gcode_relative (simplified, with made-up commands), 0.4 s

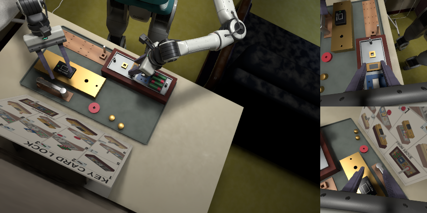R 590 -201 126, 44 35 -83, 62 -78 0, 60. L 469 65 92, -9 -44 -90, -98 21 0, 46. Base. Camera 944 121 1044, -33 9 -94, -21 96 16

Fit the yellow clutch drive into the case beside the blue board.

T2 G91 G1 X0.6 Y-0.2 Z-7.0 A0.5 B0.2 C0.0 S39.7
